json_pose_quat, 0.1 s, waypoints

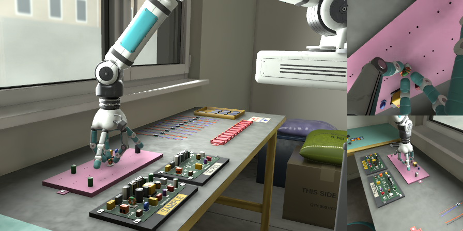R 538 372 26, 0 -1 -100, 96 29 0, 20, tips 0 -18 147, 113 -37 129, 11 14 146, -11 15 147, -113 -37 129. Camera -272 999 348, 66 -73 -18, -74 -67 3
{"arm": {"position": [0.538, 0.372, 0.026], "rotation": [0.001, 0.596, 0.803, -0.003], "gripper": 0.020, "thumb": [0.000, -0.018, 0.147], "index": [0.113, -0.037, 0.129], "middle": [0.011, 0.014, 0.146], "ring": [-0.011, 0.015, 0.147], "little": [-0.113, -0.037, 0.129]}}

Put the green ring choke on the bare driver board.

{"arm": {"position": [0.539, 0.372, 0.020], "rotation": [0.002, 0.594, 0.804, -0.002], "thumb": [0.000, -0.018, 0.146], "middle": [0.010, 0.014, 0.146], "ring": [-0.010, 0.014, 0.146], "little": [-0.112, -0.037, 0.129]}}
